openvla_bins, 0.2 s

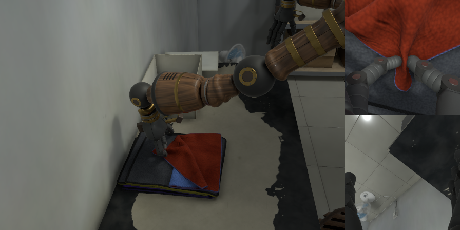R 509 -355 1488, 8 81 58, -81 39 -43, 126, tips 0 -75 145, 23 74 147, 0 74 147, -23 74 147. L -26 120 1095, 27 77 58, -4 61 -79, 4, tips 0 14 143, 23 -93 137, 0 -8 142, -23 -93 137. Camera 1511, -8 -81 -58

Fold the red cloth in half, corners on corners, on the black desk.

128 128 128 128 128 128 255 128 128 128 128 128 128 128 128 128 128 128 128 128 128 128 128 128 128 30 128 133 130 128 129 128 128 119 131 128 130 129
